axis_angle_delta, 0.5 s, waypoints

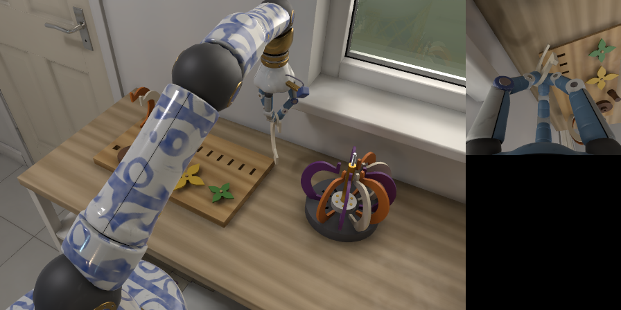R 658 9 191, 4 -2 -100, -63 78 -4, 0, tips 0 -13 146, 5 3 145, -5 4 144. Base. Camera -81 -342 816, 62 39 -68, 52 -85 -2

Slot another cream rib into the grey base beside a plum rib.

position: 1.1 -13.4 0.0; rotation: -0.12 -0.03 0.99 5.9; gripper: 1.5; thumb: 0.0 1.9 -1.1; index: -2.3 -1.3 -1.9; middle: 2.2 -1.4 -1.7
base: 0.0 0.0 0.0
